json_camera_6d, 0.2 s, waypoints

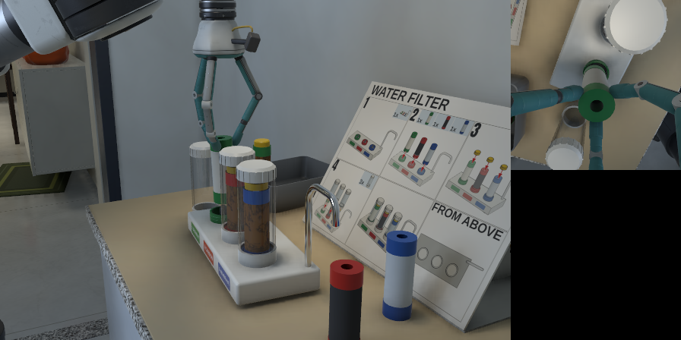R -58 -50 946, 1 96 29, -97 8 -22, 32, tips 0 -21 198, 19 11 199, -20 12 199. Base. Camera 409, -1 -96 -29
{"arm": {"position": [-0.058, -0.050, 0.946], "rotation": [0.237, 0.275, -0.932, -0.971, 0.078, -0.224], "gripper": 0.032, "thumb": [0.000, -0.021, 0.198], "index": [0.019, 0.011, 0.199], "middle": [-0.020, 0.012, 0.199]}, "base": [0.000, 0.000, 0.000]}

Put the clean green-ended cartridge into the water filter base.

{"arm": {"position": [-0.060, -0.047, 0.946], "rotation": [0.237, 0.275, -0.932, -0.971, 0.079, -0.224], "gripper": 0.017, "thumb": [0.000, -0.004, 0.192], "index": [-0.006, -0.003, 0.189], "middle": [0.006, -0.002, 0.189]}, "base": [0.000, 0.000, 0.000]}
